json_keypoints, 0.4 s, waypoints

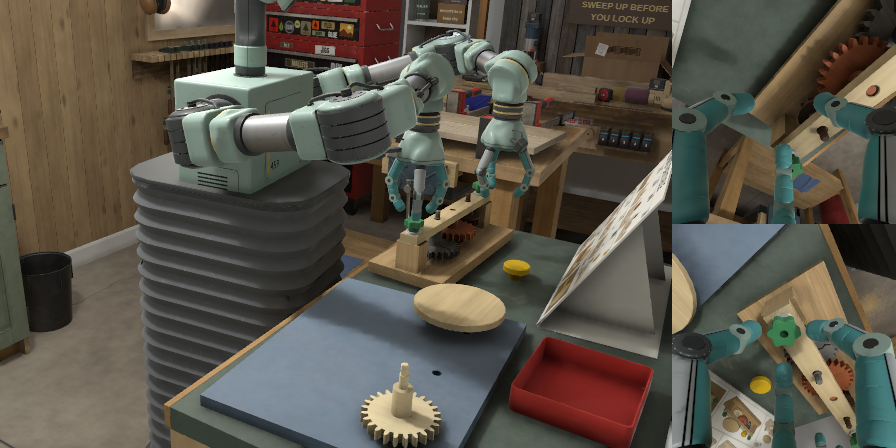R 409 -49 153, 0 0 -100, -31 95 0, 47, tips 0 -32 147, 27 15 146, -27 15 146. L 520 181 145, 1 0 -100, -50 -86 0, 61, tips 0 39 146, 33 -19 146, -33 -20 146. Base. Camera 732 -1208 565, -36 86 -35, 92 40 4
{"right": {"points": [409.2, -49.0, 273.3, 419.7, -80.9, 153.4, 398.9, -17.6, 153.3], "thumb": [0.0, -31.6, 146.8], "index": [27.3, 15.3, 146.4], "middle": [-26.9, 15.5, 146.3]}, "left": {"points": [519.4, 181.5, 265.3, 499.9, 146.1, 145.2, 540.8, 216.4, 145.4], "thumb": [0.0, 38.9, 146.4], "index": [33.4, -19.2, 146.4], "middle": [-33.1, -19.6, 146.4]}, "base": [0.0, 0.0, 0.000]}

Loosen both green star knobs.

{"right": {"points": [409.1, -48.3, 273.4, 419.7, -80.3, 153.5, 398.8, -16.7, 153.3], "thumb": [0.0, -31.5, 146.9], "index": [27.7, 15.4, 146.5], "middle": [-27.6, 16.2, 146.4]}, "left": {"points": [469.9, 255.0, 272.9, 442.7, 224.5, 152.9, 496.8, 285.5, 152.9], "index": [32.7, -18.6, 146.0], "middle": [-33.1, -20.0, 146.3]}, "base": [-0.2, 0.0, 0.000]}
